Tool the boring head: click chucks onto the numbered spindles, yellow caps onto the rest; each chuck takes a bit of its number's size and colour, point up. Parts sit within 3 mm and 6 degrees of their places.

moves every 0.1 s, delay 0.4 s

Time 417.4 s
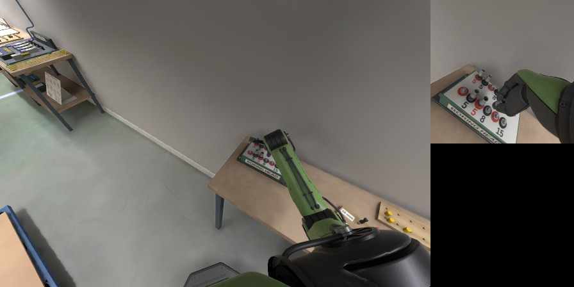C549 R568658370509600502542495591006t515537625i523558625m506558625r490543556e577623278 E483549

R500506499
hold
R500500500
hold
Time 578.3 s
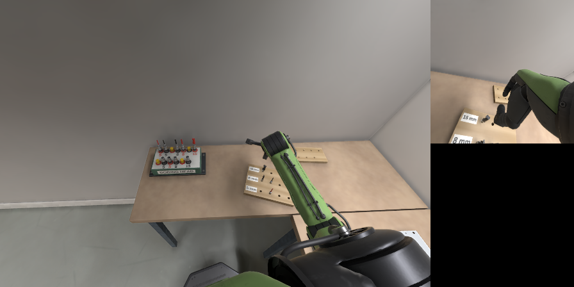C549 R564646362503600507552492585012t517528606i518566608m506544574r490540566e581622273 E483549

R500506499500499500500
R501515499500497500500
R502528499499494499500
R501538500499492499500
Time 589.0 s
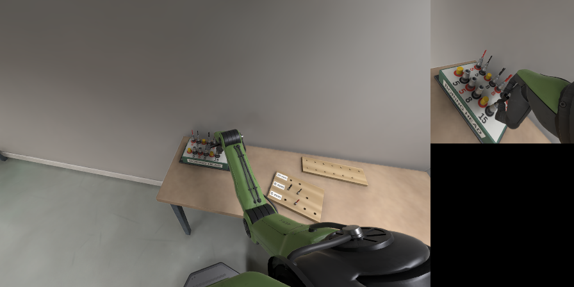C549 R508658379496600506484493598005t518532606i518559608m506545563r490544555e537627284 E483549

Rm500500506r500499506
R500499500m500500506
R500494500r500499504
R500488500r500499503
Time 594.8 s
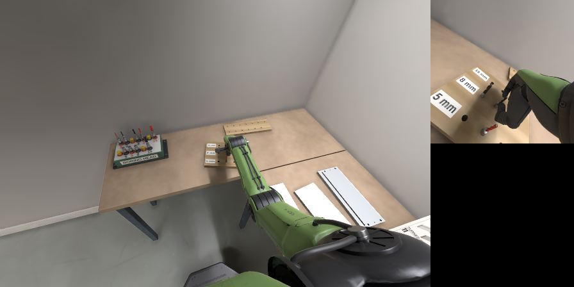C549 R520678391499600508492492599004t517534606i518561608m506544574r490540566e542622293 E483549

Rt500502500i500495500
Rt500503500i500496500
Rt500499500i500499500
Rt500501498i500498498m500500498r500500498
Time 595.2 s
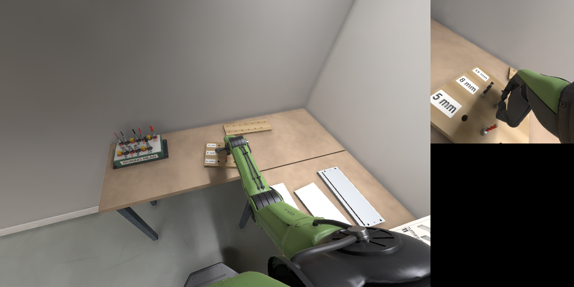C549 R520678391499600508492492599000t517536606i519555608m506544574r490540566e542622293 E483549

R500499500m500500497r500500497
R500493500t501503498i501497498m500500497
R500484500t501503499m500500497r500500497
R499470500500501500500m500500497r500500497
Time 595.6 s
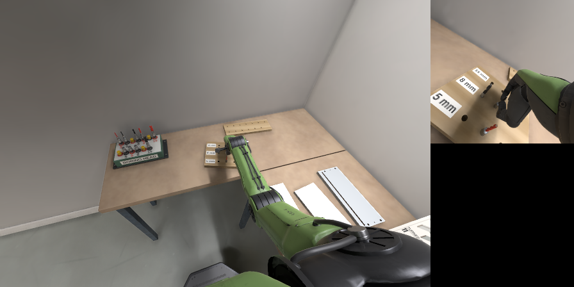C549 R520678392499600508492492599000t517536606i519553608m506544574r490540566e542622293 E483549

R499458499i500498500m500500497
R498450499500501500500m500500497r500501498
R494448499
R484449499499498500500
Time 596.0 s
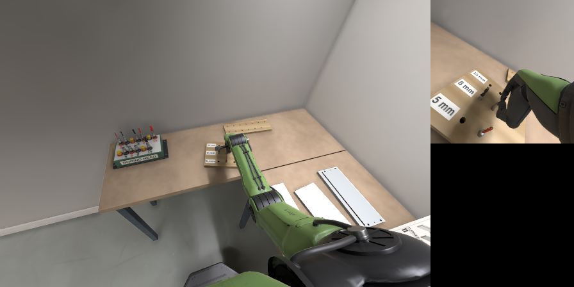C549 R520668392499600508493492599000t518537606i520553607m506544569r490540562e542623292 E483549

R473454498499494500500
R462466497500490500500
R456478497500487500500
R461488497500489500500
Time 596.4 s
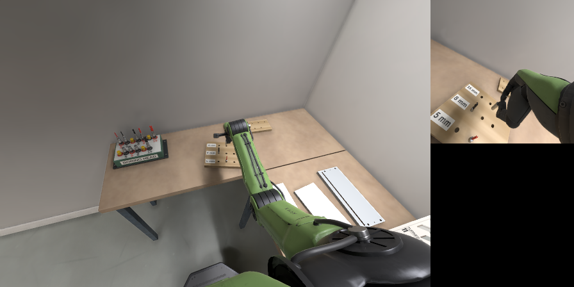C549 R516647391499600508491492599000t518537606i519553608m507544567r490541560e541621295 E483549

R473496498500492500500
R486499499500496500500
R495500499i501497498r500500499
hold
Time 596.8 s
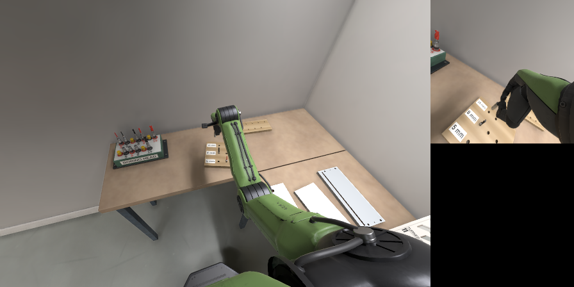C549 R500638390498600508476492597000t518537606i519553608m507544567r490541560e531618298 E483549

hold
B500500501
B503500507
B508500520
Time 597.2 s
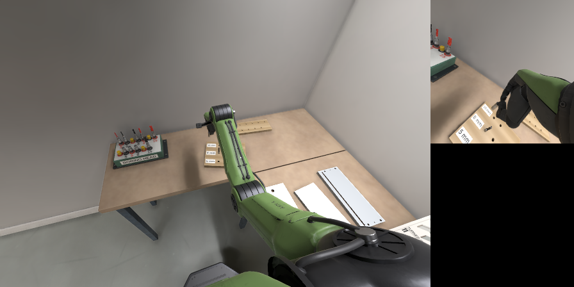C549 R497638389498600508473492596000t518537606i520552608m507544567r490541559e528617298 E483549

B514500534
R497501502 B519501547
B523501558
R498501501 B527502566
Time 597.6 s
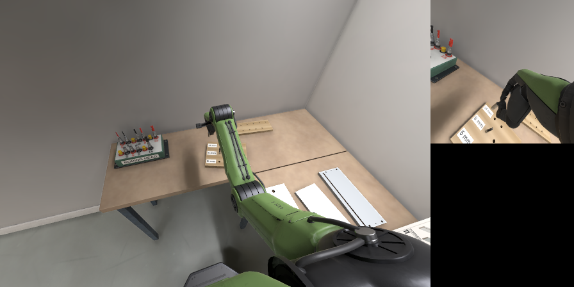C549 R497638390497600508474492596000t518537606i520552608m507544567r490541559e528617299 E483549

B529502570
R499500500 B530502573
B530502573
R499499500500500500500 B529502571
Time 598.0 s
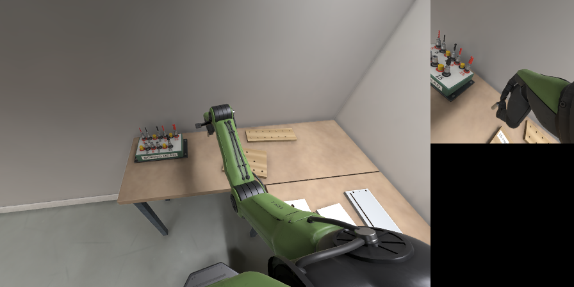C549 R497638389497600508473492596000t518537606i520552608m507544567r490541559e528617298 E483549

R499499499 B526502565
B522501556
B518501545
R502499498 B513501533
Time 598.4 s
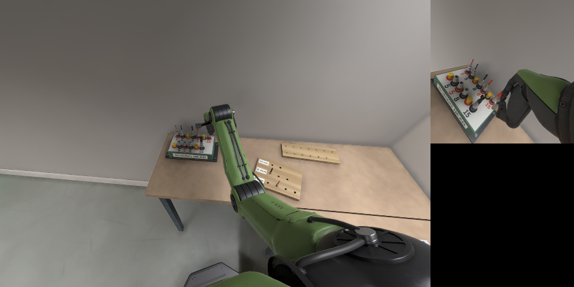C549 R497638389497600507473492596000t518537606i520552608m507544567r490541559e528617298 E483549

B508501520
hold
R502499499
hold
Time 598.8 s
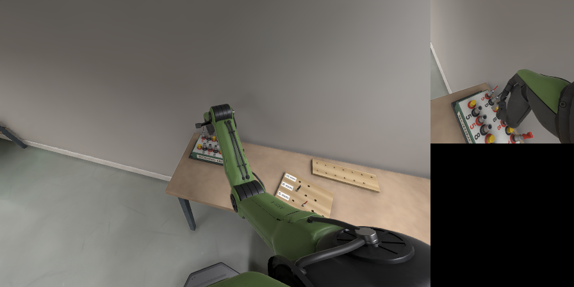C549 R497638389498600507473492596000t518537606i520552608m507544567r490541559e529617297 E483549

hold
hold
R499506503502498499500 B500500500
R499513503503497498500
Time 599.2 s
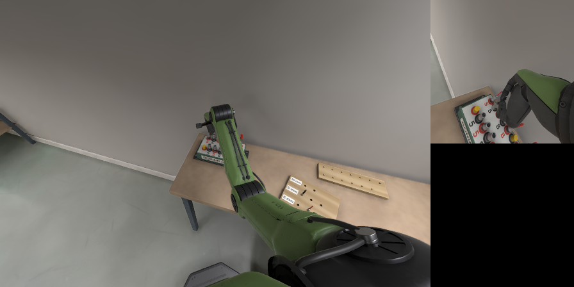C549 R498638390498600508474492596000t518537606i520552608m507544567r490541559e528617298 E483549

R499523501505495498500
R499529499506495497500
R499527498504496498500
R499518499
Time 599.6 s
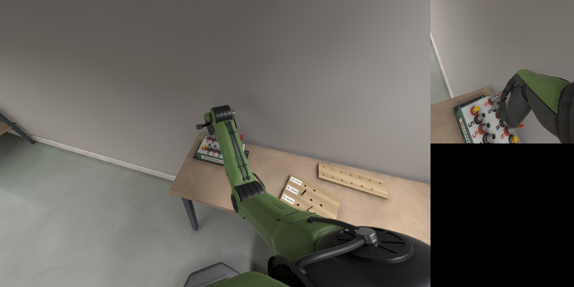C549 R498641390499600510471490595000t518537606i520552608m507544567r490541559e529618297 E483549

R500510500
R500503500
hold
hold
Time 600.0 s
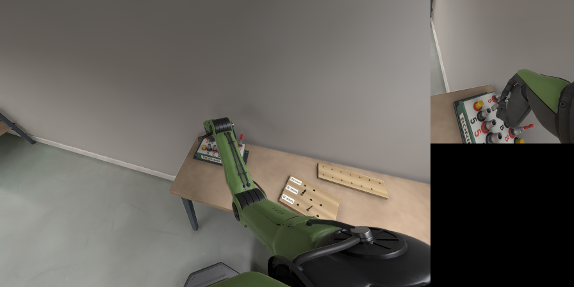C549 R497652390501599515466486593000t518537606i520552608m507544567r490541559e530621293 E483549

hold
R500503500498502501500
R501505500497503502500
R501506500498503502500
R500506500
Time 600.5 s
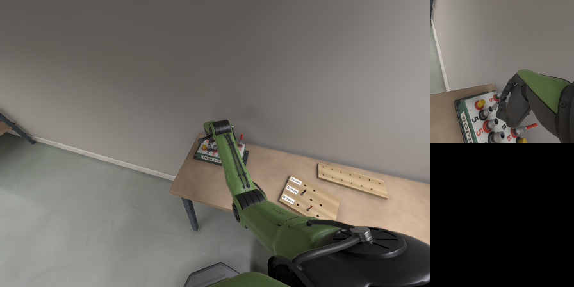C549 R497652390501599515466486593000t518537606i520552608m507544567r490541559e530621293 E483549

R500505499500500500500
hold
hold
hold
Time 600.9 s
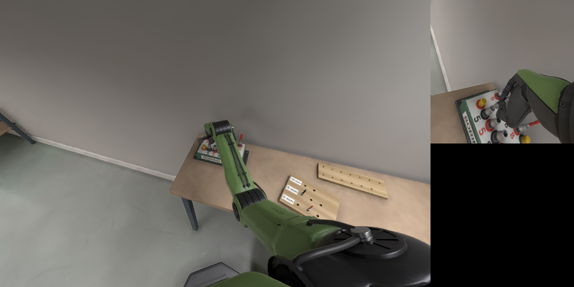C549 R497655390499599513470488594000t518537606i520552608m507544567r490541559e530621293 E483549

R500502500
R500505500
R500507500
R500506500
R500504500
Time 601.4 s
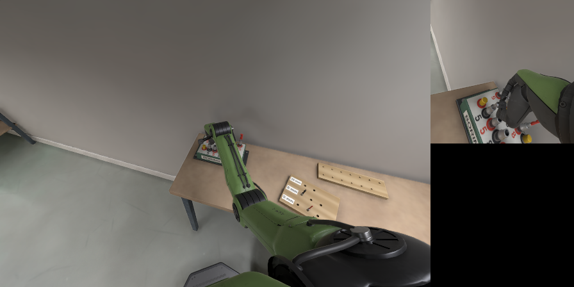C549 R497655390499599513469488594000t518537606i520552608m507544567r490541559e530621293 E483549

hold
hold
hold
Rt500501500i500498499
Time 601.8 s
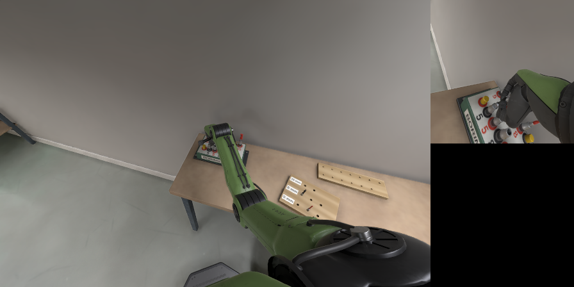C549 R497658390499599513469488594000t518537606i520552608m507544567r490541559e530621293 E483549

Rt500499500i500499500
Rt500498500i500502500
Rt500497500i500503500
Rt500496501i500504500
Rt500494500i499509500m500500502r500500502
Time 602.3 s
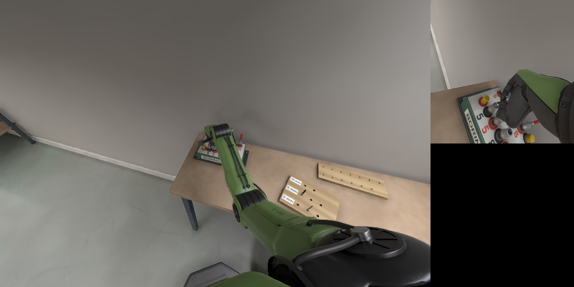C549 R497658390499599513469488594000t518536606i520552608m507544567r490541559e530621293 E483549

Rt500497500m500500504r500499504
Ri499506500m500500505r500499505
Ri499502500m500500505r500499504
Rr500500503
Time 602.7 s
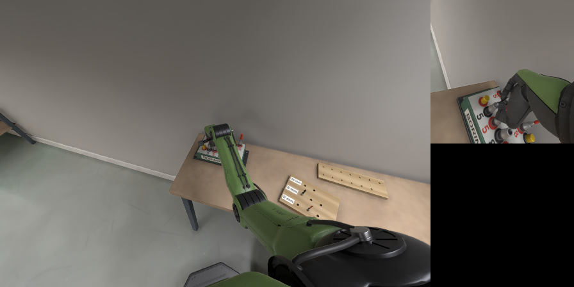C549 R497658390499599513469488594003t518532606i519557608m506544567r490541560e530621293 E483549

R500496500
R500489500
R501480500
R503471499500501500500
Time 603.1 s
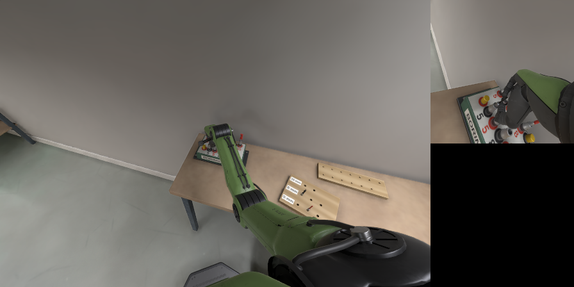C549 R497658390499599513469488594007t518531606i518563608m507543573r490540565e530621293 E483549

R511472495500503500500
R524482488499506500500
R537493482498510501500
R546498480498514501500
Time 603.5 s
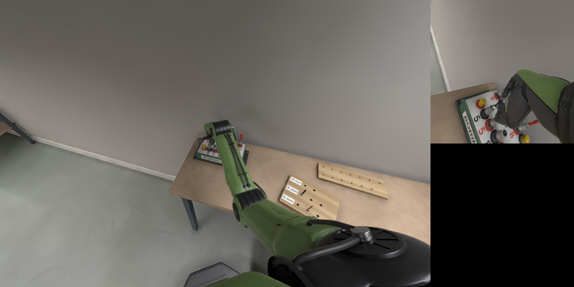C549 R498648390499599513470487595007t518531606i518563608m507543574r490540566e530621294 E483549

R549500478498516501500
R549500478497516501500
R542500481498515501500
R530500487499511501500
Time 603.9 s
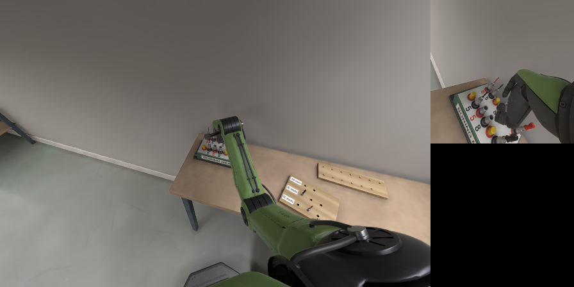C549 R515645382500599511487489599007t518531606i518563608m507543574r490540566e539625289 E483549

R518500492499507500500
hold
hold
R500500501
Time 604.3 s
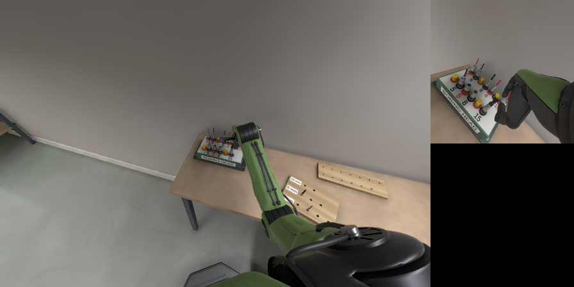C549 R530645375500600509506491599007t518531606i518563608m507543574r490540566e553628283 E483549

hold
hold
B500500499
B496500492
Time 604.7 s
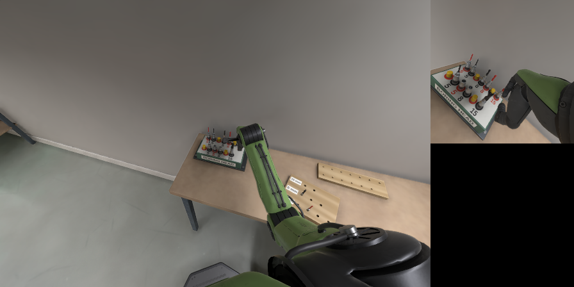C549 R532645374500600508507492599007t518531606i518563608m507543574r490540566e555627282 E483549

B490500479
R501500498 B483501463
B477501449
R502499497 B472501440
B469502434
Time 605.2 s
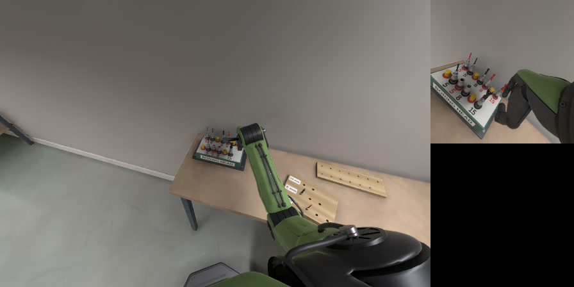C549 R532645374501600508507492599007t518531606i518563608m507543574r490540566e555627282 E483549

R500499499 B467502428
B467502429
B469502434
B472502440
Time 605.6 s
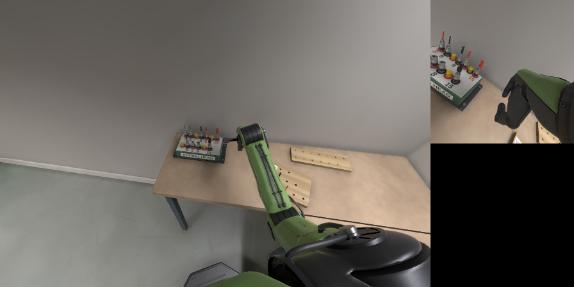C549 R532645374501600508507492599007t518531606i518563608m507543574r490540566e554627282 E483549

B477501450
R498500502 B483501463
B490501478
hold
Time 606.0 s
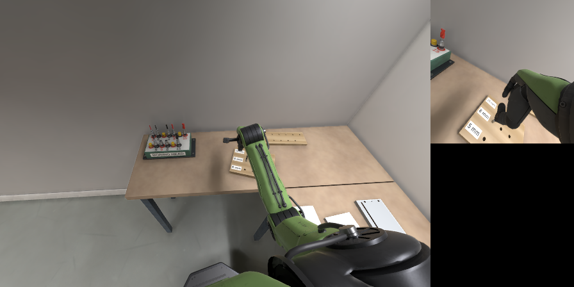C549 R532645374500600508507492599007t518531606i518563608m507543574r490540566e553628285 E483549

R498501502
hold
hold
hold
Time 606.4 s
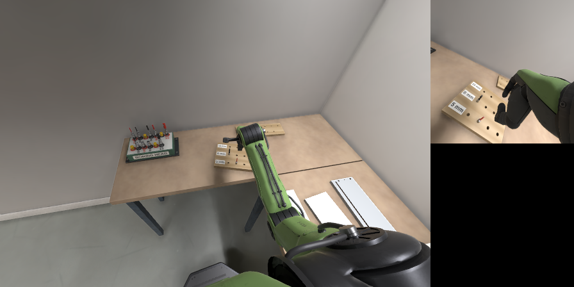C549 R532645375500600508507492599007t518531606i518563608m507543574r490540566e554628283 E483549

hold
hold
hold
R501507500 B500500500
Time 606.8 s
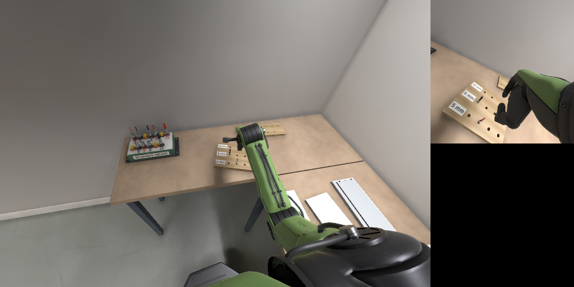C549 R531645375500600508507492599007t518531606i518563608m507543574r490540566e554627283 E483549

R502515499
R503527498500499500500
R503537499500498500500
R502545499500497500500
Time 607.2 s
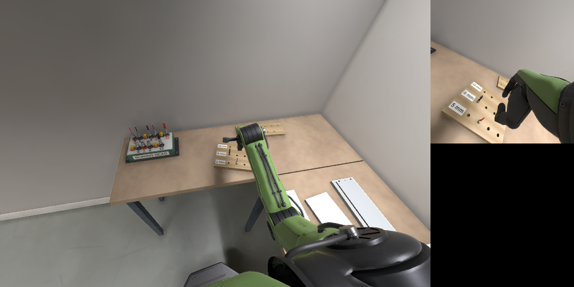C549 R532647374500600508507492599007t518531606i518563608m507543574r490540566e555628282 E483549

R500546500500497500500
R500541499500497500500
R500532500
R500523500501499500500
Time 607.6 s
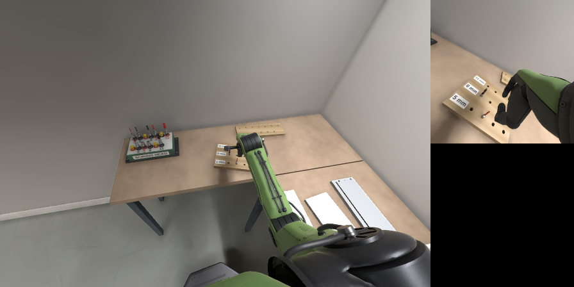C549 R533661374500600508505492600007t518531606i518563608m507543574r490540566e555630277 E483549

R500515500501499500500
R500507499
R500502500500500500500
hold
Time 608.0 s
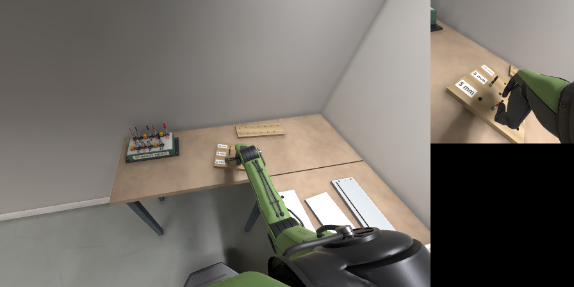C549 R533676374500600508501492600007t518531606i518563608m507543574r490540566e554631275 E483549

hold
hold
hold
Rt500505500i500495500
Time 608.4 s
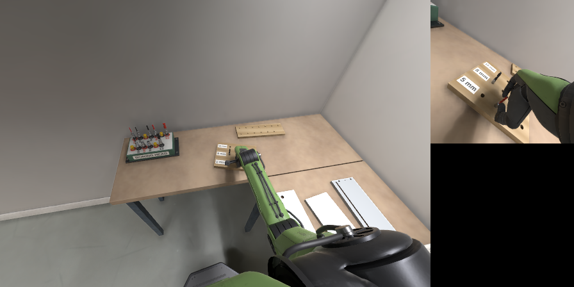C549 R533678374500600508501492600007t518531606i518563608m507543574r490540566e554631275 E483549

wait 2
Ri501495500
Ri501495500
Rt500501500i501495500
Rt500502501i500495500
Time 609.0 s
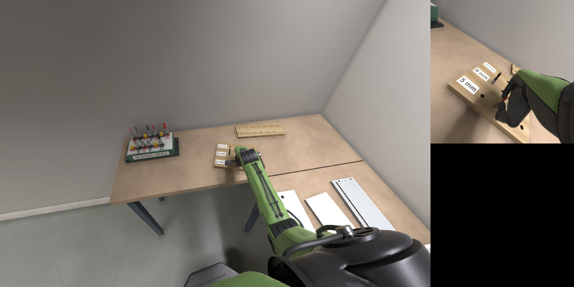C549 R533678374500600508501492600001t518535606i518559608m507543574r490540566e554631275 E483549

Rt500503501
Rt500500499i500499499
Rt500501498i500498498m500500498r500500497
R500497500t501503498i501496498m500500497
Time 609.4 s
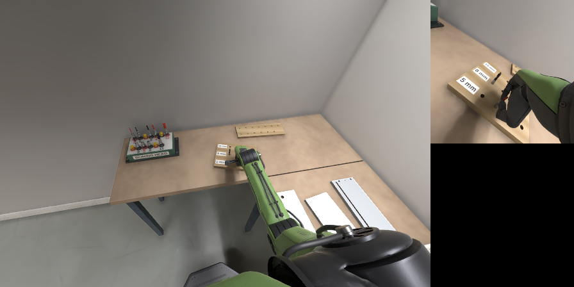C549 R533678374500600508501492600000t517537607i519553609m507543574r490540566e554631275 E483549

R500490500500501500500m500500497r500500497
R500477500m500500497r500500497
R500463499500502500500t500503499m500500497
R499453500500503500500m500500497r500501498
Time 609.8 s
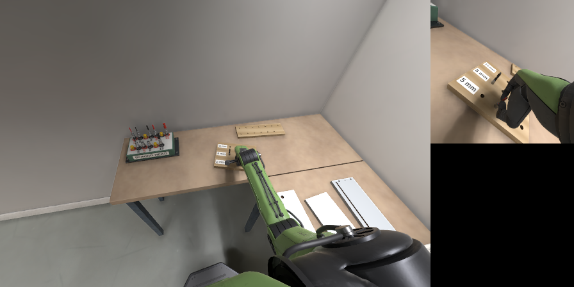C549 R533677374500600508501492600000t517536606i519553608m507544572r490540564e554631275 E483549

R497448501500503500500
R490448503499500500500
R480451505499497500500
R468460508500492500500
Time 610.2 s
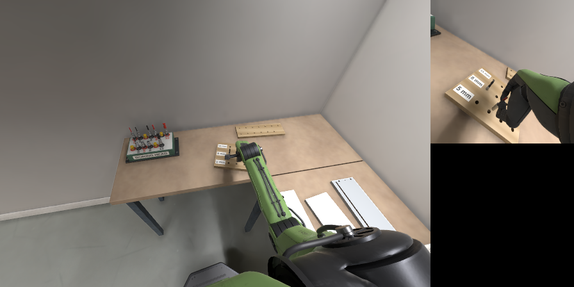C549 R533660374500600509505491600000t517537606i519552608m507544568r490541561e555630277 E483549

R457472512500487500500
R450483514500485500500
R447493514500484500500
R446498514500484500500
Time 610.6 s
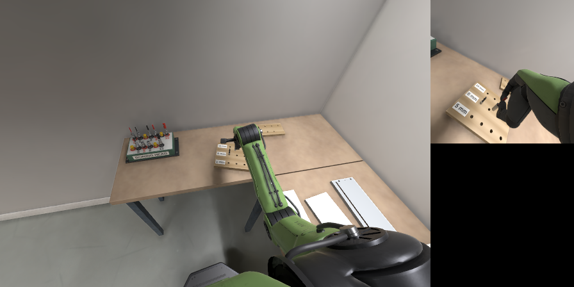C549 R525642376500600508500492600000t517537606i519552608m507544568r490541560e549627285 E483549

R445499514500485500500
R445500514500486500500
R445500514500486500500
R446500514500487501500
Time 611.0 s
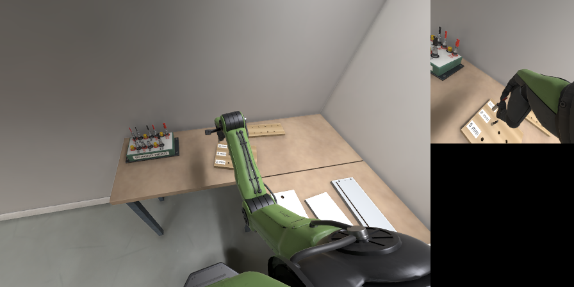C549 R503638382498600508476492597000t517537606i519552608m507544568r490541560e532622292 E483549

R447500513501489501500
R454500511501491501500
R467499508500494501500
R481499504500497500500
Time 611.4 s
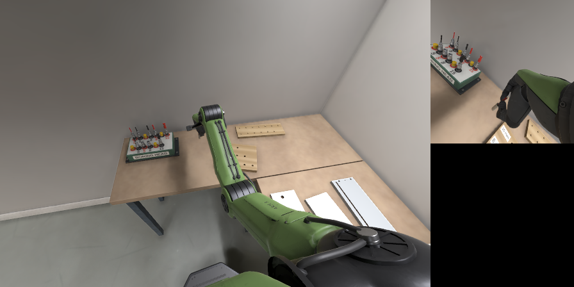C549 R477638389497600507455493589000t517537606i519552608m507544568r490541560e518613299 E483549

R492500501
hold
hold
B501500501
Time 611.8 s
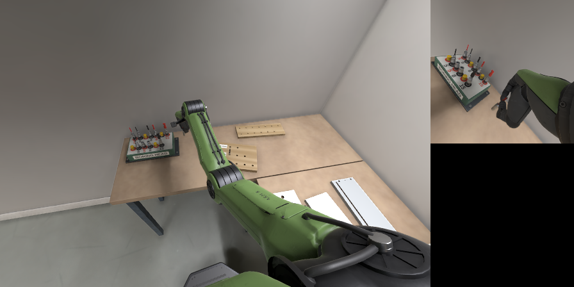C549 R465638392496600506448493585000t517537606i519552608m507544568r490541560e511604304 E483549

B506500510
R500500500500500500500 B515500527
R498501502 B525501545
B532502557
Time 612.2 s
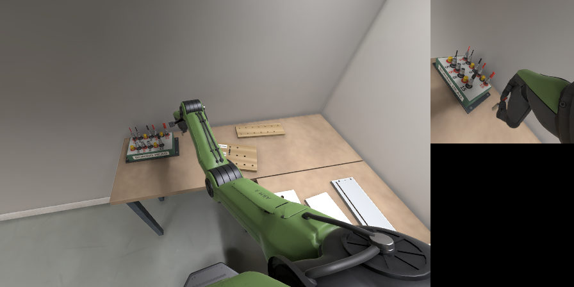C549 R464638392496600507448492585000t517537606i519552608m507544568r490541560e510604304 E483549

R496502503 B535502560
B533502555
B526501544
R502498497 B516500528
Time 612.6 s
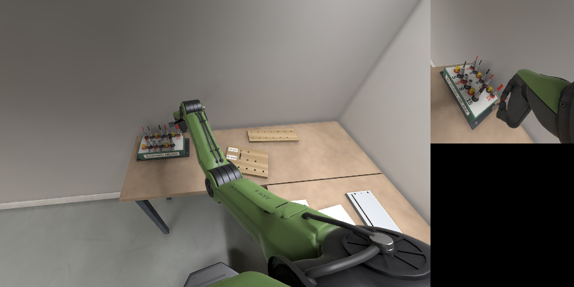C549 R464638392496600507448492585000t517537606i519552608m507544568r490541560e513604302 E483549

R503498497
R504498498
hold
R500499499
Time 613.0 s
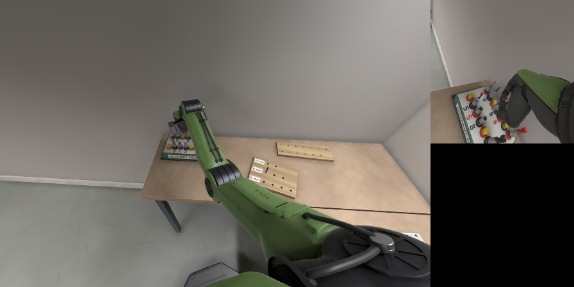C549 R464638392496600506448493585000t517537606i519552608m507544568r490541560e511604303 E483549

hold
hold
hold
hold
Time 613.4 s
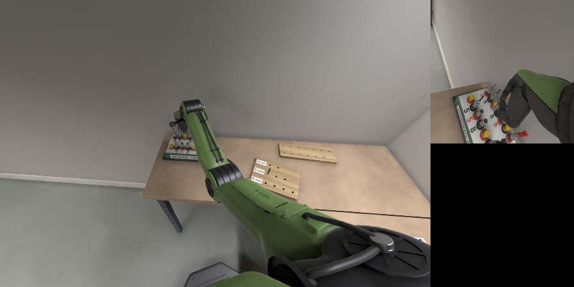C549 R464638392496600507448492585000t517537606i519552608m507544568r490541560e510604304 E483549

R495504500502499500500
R491511500504497501500
R492523499505497501500
R496530498505499501500
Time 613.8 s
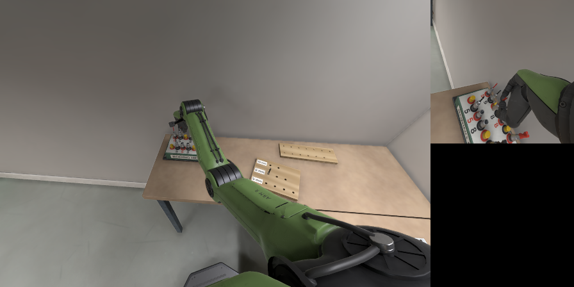C549 R464638392496600507448492585000t517537606i519552608m507544568r490541560e510604304 E483549

R499528498
R500520499502500500500
R500511500
hold
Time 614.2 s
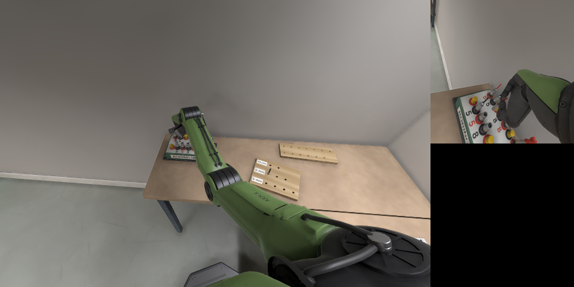C549 R461648392494599513446486583000t517537606i519552608m507544568r490541560e510607301 E483549

hold
hold
hold
hold
